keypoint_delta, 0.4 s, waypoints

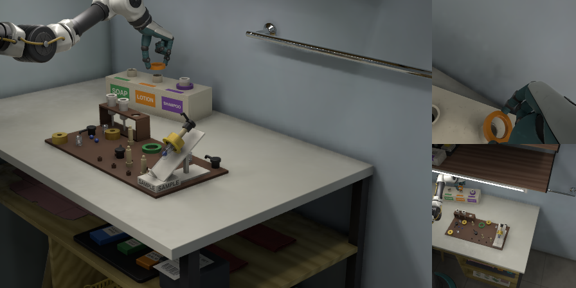R -172 527 2084, 0 100 0, 79 0 61, 28, tips 16 16 125, 15 74 125, 7 45 63, -11 43 56, -22 42 51. Base. Camera 1469, 0 35 94, 100 0 0

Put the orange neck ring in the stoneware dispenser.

R497500503513500509489500491t501513498i502487497m500500500r500500500l500500500 B500500500
